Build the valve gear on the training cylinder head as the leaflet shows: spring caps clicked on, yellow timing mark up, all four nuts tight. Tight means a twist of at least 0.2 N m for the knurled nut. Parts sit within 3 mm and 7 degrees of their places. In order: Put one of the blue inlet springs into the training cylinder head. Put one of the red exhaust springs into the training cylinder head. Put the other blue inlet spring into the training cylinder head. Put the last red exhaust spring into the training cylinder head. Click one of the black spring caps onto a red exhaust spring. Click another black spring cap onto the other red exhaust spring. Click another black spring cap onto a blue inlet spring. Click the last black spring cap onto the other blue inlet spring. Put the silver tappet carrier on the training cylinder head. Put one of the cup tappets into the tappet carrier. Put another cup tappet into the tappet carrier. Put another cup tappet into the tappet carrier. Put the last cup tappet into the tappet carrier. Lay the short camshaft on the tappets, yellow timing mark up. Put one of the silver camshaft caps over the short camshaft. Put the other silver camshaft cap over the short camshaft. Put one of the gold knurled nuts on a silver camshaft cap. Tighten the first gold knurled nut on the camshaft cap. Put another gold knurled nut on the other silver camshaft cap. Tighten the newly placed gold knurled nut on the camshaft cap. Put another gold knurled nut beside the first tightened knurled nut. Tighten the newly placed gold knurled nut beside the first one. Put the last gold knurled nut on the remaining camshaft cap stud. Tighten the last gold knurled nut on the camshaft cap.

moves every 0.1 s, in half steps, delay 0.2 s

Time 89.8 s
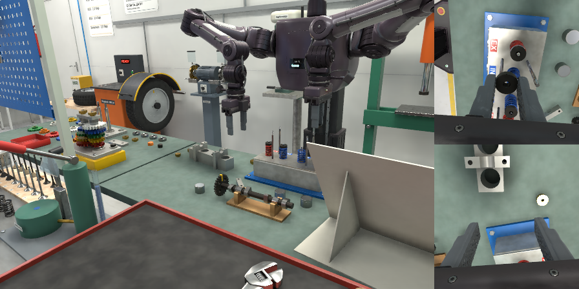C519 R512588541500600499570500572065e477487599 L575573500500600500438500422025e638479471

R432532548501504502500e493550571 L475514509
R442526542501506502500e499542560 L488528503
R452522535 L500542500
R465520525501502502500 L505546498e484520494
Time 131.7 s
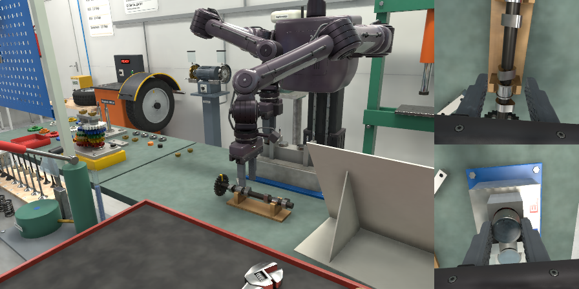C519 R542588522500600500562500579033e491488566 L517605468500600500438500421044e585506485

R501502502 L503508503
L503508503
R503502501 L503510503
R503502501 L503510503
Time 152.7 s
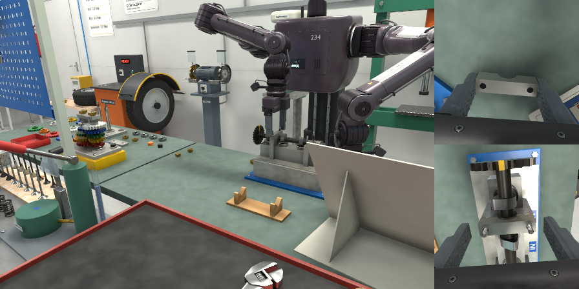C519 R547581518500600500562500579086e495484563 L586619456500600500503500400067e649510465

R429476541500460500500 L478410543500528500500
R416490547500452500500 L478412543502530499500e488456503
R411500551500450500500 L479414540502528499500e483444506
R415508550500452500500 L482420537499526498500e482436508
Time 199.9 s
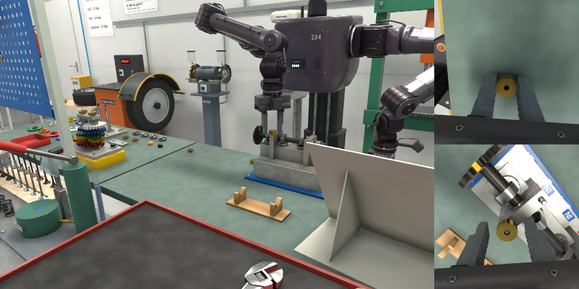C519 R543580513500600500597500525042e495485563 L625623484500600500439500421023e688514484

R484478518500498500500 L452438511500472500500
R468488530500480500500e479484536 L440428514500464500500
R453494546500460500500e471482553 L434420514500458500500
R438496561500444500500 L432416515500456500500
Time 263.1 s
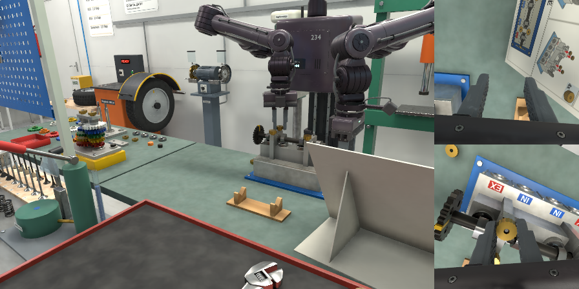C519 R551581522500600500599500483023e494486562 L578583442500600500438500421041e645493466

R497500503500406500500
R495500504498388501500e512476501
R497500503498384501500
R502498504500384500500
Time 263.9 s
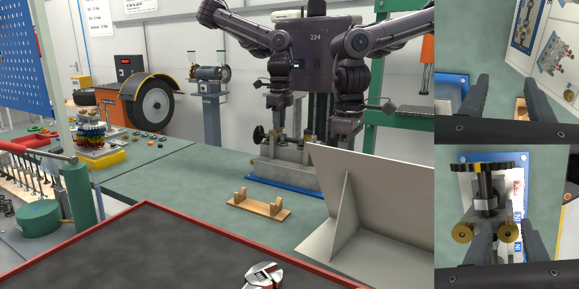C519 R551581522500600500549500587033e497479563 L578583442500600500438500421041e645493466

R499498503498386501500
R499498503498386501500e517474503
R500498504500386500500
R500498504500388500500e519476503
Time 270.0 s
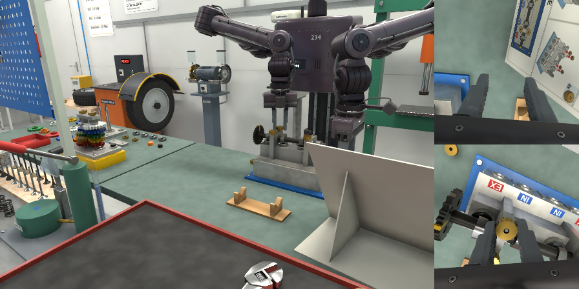C519 R551581522500600499599500483024e494487562 L578583442500600500438500421041e645493466

hold
R500498504500500500500
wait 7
R498500505500498500515
R496500506500498500509
hold
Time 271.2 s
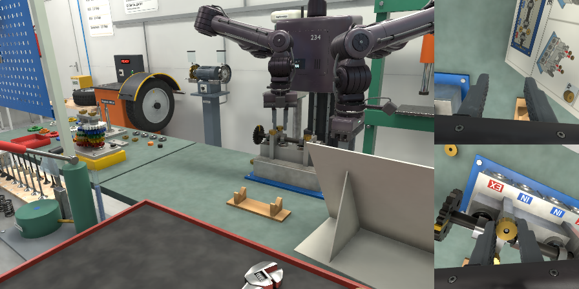C519 R551581522500600499599500483024e494487562 L578583442500600500438500421041e645493466

R496500506502492499500
R496500506500452500500
R499498503500410500500
R501498502500390500500e513476499
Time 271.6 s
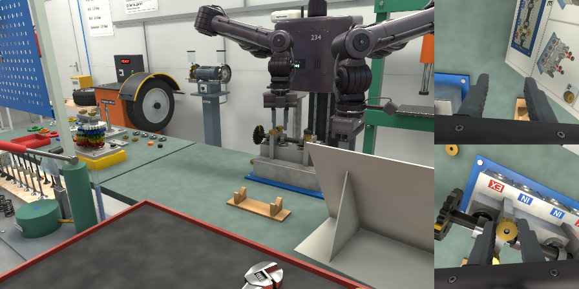C519 R551581522500600500599500486033e494487562 L578583442500600500438500421041e645493466

R503498501498386501500
R502498504498386501500
R500500504500386500500e512476503
R499500503500386500500
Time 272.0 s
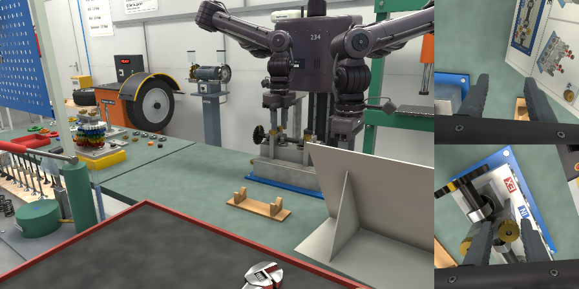C519 R551581522500600500581500559033e496482563 L578583442500600500438500421041e645493466

R499498503500388500500
R499498503498388501500e516474502
R499498503498386501500
R500498504500386500500
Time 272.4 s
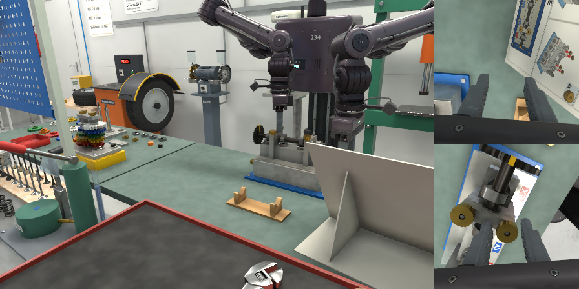C519 R551581523500600500507500600033e499477563 L578583442500600500438500421041e645494466

R500498504500386500500e519476503
R499500503500386500500
R501500502500386500500
R501498502499386498500e521474504
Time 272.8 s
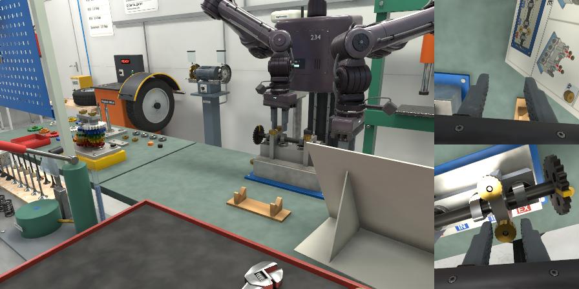C519 R551581523500600500428500570033e503471564 L578583442500600500438500421041e645493466

R499498503498386501500
R500498504498388501500
R500498504500386500500e524478505
R499498503500386500500
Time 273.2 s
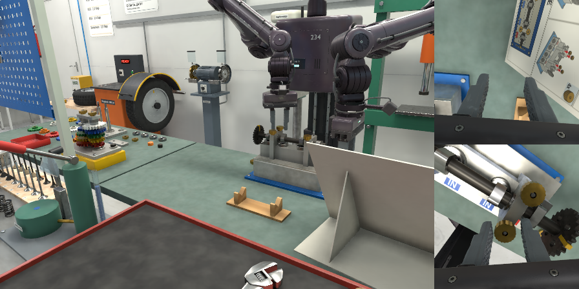C519 R551581522500600500400500490033e508465564 L578583442500600500438500421041e645493466

R501500502500386500500e529478502
R499500503500386500500
R499498503500388500500
R500498504500388500500e531478501
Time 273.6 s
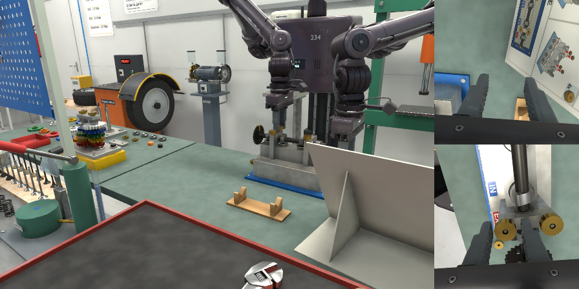C519 R551581522500600500444500417033e514460565 L578583442500600500438500421041e645494466

R500498504500386500500
R501498502500386500500
R499500503500394500500e534486502
R499500503500434500500
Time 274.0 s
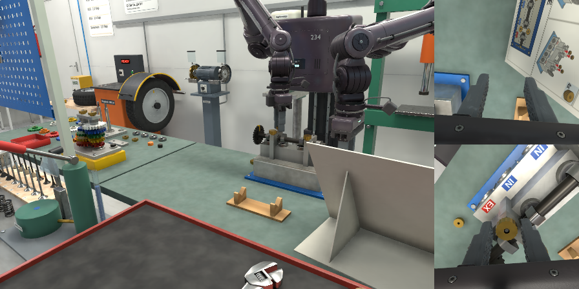C519 R551581522499600500526500404033e521455566 L578583442500600500438500421041e645493466

hold
hold
hold
R500498504500500500467
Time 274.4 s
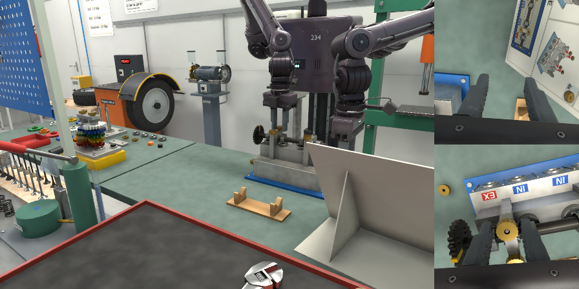C519 R551581522499600500570500429033e526453566 L578583442500600500438500421041e645494466

hold
hold
hold
hold
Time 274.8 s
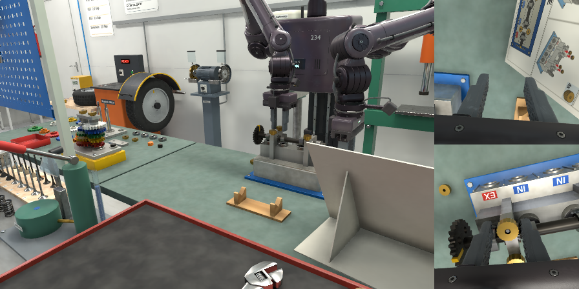C519 R551581523499600500570500429032e525453566 L578583442500600500438500421041e645494466

hold
R497500503500526500500
R497500503500570500500
R497500503500600500500
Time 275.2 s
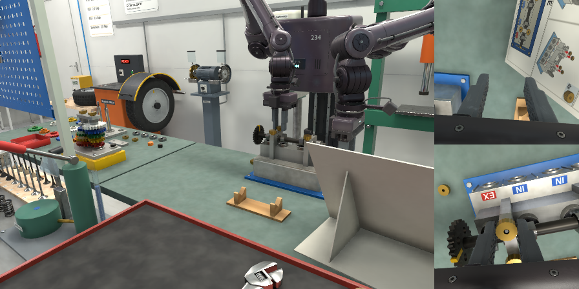C519 R551581522500600500568500427024e525453566 L578583442500600500438500421041e645494466

R499500503500610500500e468520493
R499500503500610500500
R499500503499610498500
R499500503499610498500e469522494
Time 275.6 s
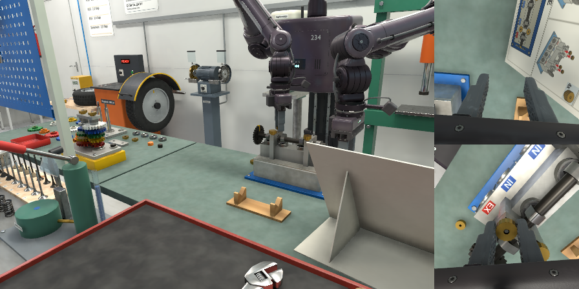C519 R551581523500600500501500400024e519456566 L578583442500600500438500421041e645494466

R499498503500610500500
R498498501500612500500
R498498501500612500500
R498498501500610500500e478524495
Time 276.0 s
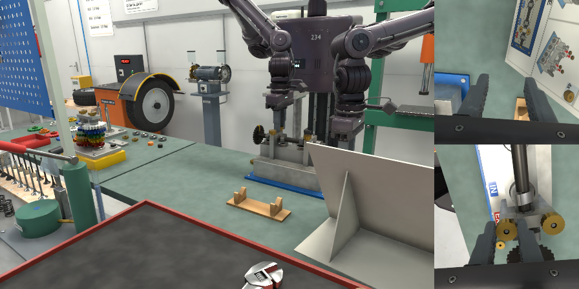C519 R551581523500600500426500433024e512461565 L578583442500600500438500421041e645493466

R498498501500610500500
R496498502500610500500
R496498502500610500500e479524496
R496498502500610500500
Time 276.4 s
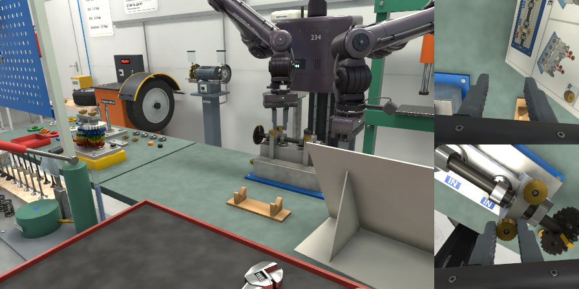C519 R551581523500600500401500511024e507467564 L578583442500600500438500421041e645494466

R496498500500610500500e481524497
R496498500500612500500
R496498502498612501500
R495498502498612501500e485524496
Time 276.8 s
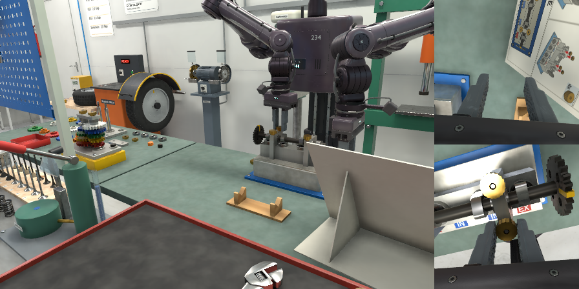C519 R551581523500600500433500574024e502472564 L578583442500600500438500421041e645494466

R497498503500610500500
R499498503500610500500e489522496
R501498502500614500500
R501498502500614500500
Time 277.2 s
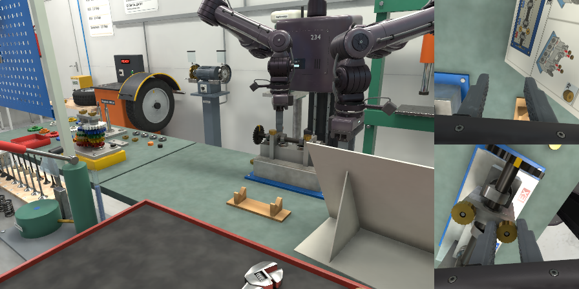C519 R551581523500600500511500599023e498478563 L578583442500600500438500421041e645493466

R500498500499614498500e490522498
R500498500499588498500
R497500499500542500500
hold
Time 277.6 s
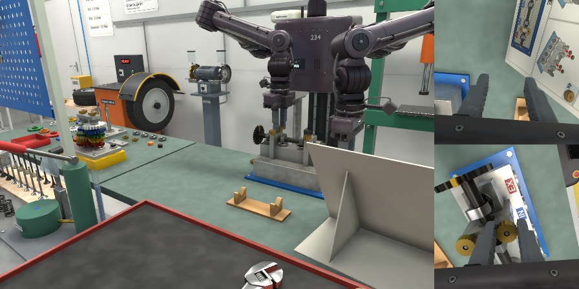C519 R551581523500600500586500551024e496483563 L578582442500600500438500421041e645493466

R497500499498504501500
hold
hold
R499500503500500500500
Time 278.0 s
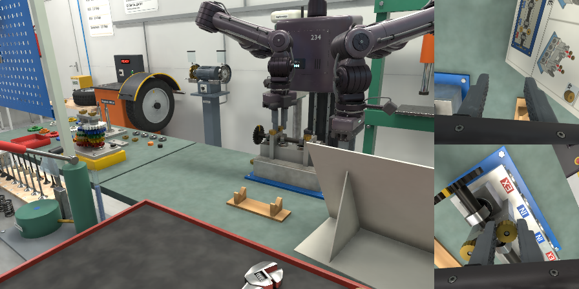C519 R551581523500600500591500542024e495484563 L578583442500600500438500421041e645493466

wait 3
R498500501500500500515
R497500499498500501509
hold
R497500499500492500500
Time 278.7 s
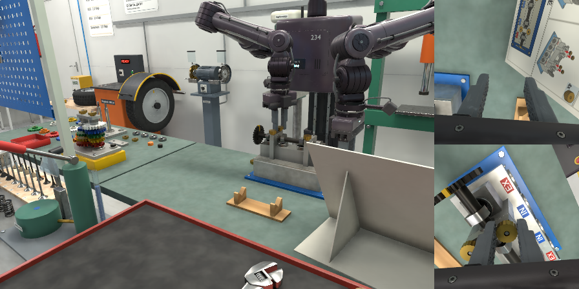C519 R551581523500600500591500542024e495484563 L578583442500600500438500421041e645493466

R497500499500454500500
R501498502498412501500
R502498504498394501500e513474501
R501498506500390500500
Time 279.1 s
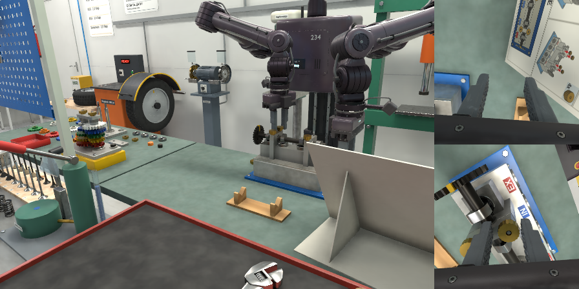C519 R551581522500600500588500548033e495483563 L578583442500600500438500421041e645493466

R502498504500390500500
R502498504500398500500e513480501
R499498503498438501500
R499500503498478501500
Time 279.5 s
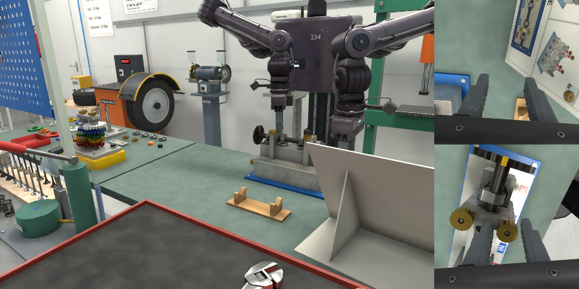C519 R551581523500600500516500599033e498478563 L578583442500600500438500421041e645493466

R499500503
hold
R499498503500502500467
hold
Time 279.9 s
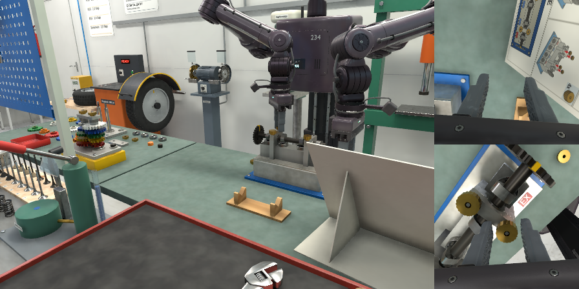C519 R551581522500600500488500599033e499476563 L578583442500600500438500421041e645493466

hold
hold
hold
hold
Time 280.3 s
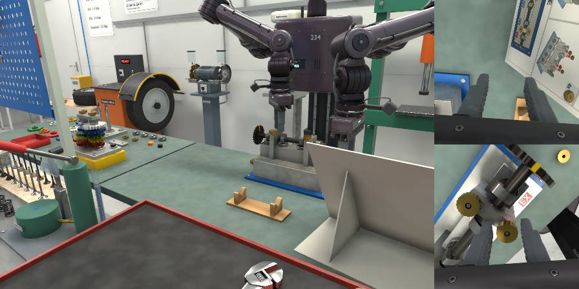C519 R551581522499600500489500599033e499476563 L578583442500600500438500421041e645493466

R502500504499506498500
R502500504499544498500
R502500504500584500500e490516498
R499500503500602500500
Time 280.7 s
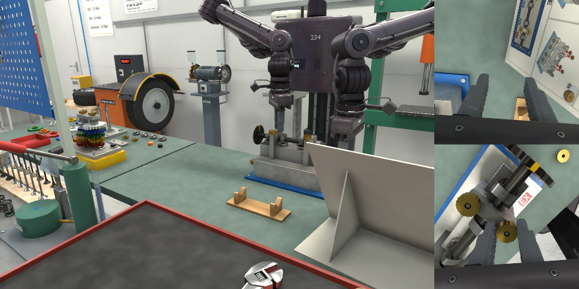C519 R551581522500600500490500600024e499476563 L578583442500600500438500421041e645493466

R499500503500596500500
R499500503500562500500
hold
hold
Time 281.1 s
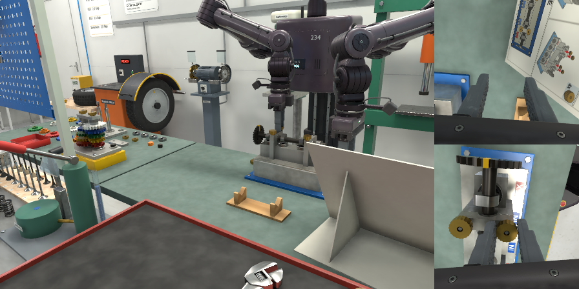C519 R551581523500600500547500588024e497481563 L578583442500600500438500421041e645494466

hold
R498500501500500500514
R498500501500500500509
hold
R498500501500494500500
R498500501500454500500e507486501
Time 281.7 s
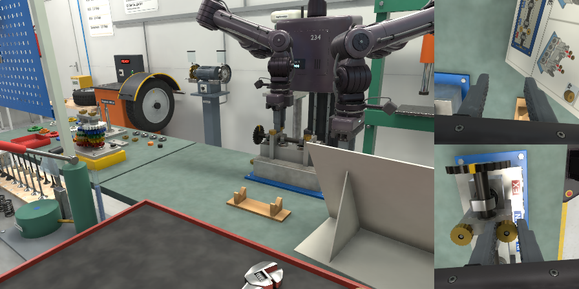C519 R551581523500600500562500579024e496482563 L578583442500600500438500421041e645494466

R500498504500412500500
R501498506498394501500
R502498505498392501500e514474502
R502498504500390500500
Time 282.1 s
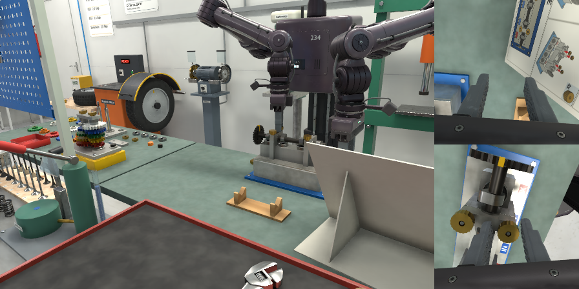C519 R551581522500600500522500598033e498479563 L578583442500600500438500421041e645494466

R499498503500390500500
R499500503500392500500e516476502
R499500503500390500500
R499498503500390500500
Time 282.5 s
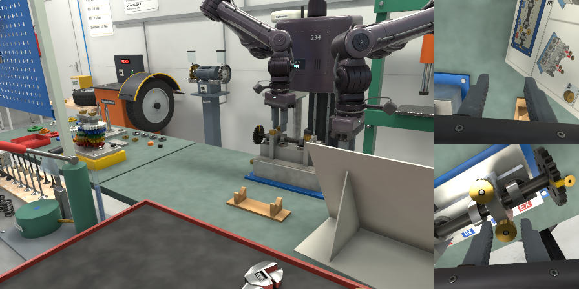C519 R551581523500600500442500582033e501474563 L578583442500600500438500421041e645494466

R500498504500390500500e520476504
R500498504498390501500
R500500504497398499500
R501500502499438498500e513486501
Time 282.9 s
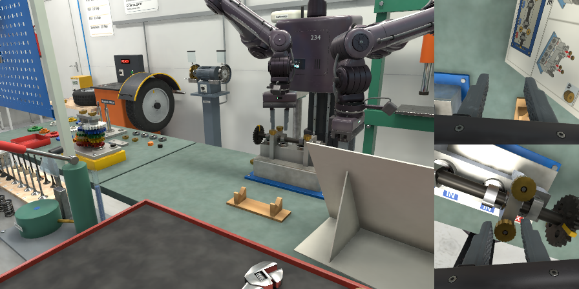C519 R551581523500600500401500511033e505468564 L578583442500600500438500421041e645494466

R499498503500480500500
R499498503
R500500504500500500500
hold
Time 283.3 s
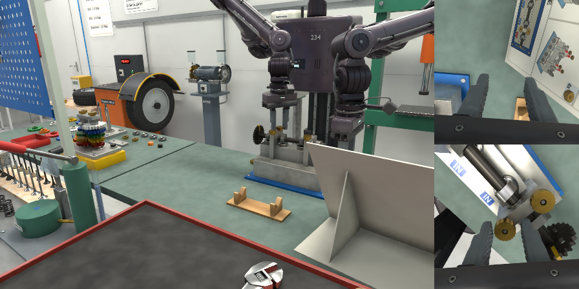C519 R551581523500600500404500473033e508464565 L578583442500600500438500421041e645493466

R501498502500500500467
R501498502
hold
hold
hold
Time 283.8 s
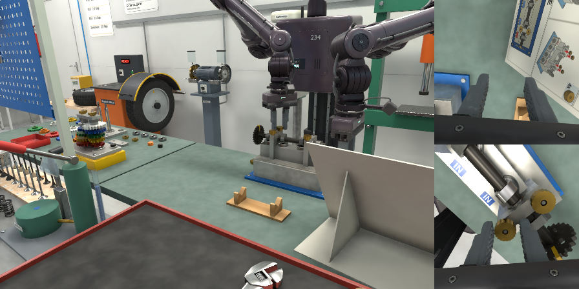C519 R551581523500600500404500473025e509464564 L578583442500600500438500421041e645493466

hold
R497500503500508500500
R497500503500546500500
R496500502500588500500
R496500502500604500500
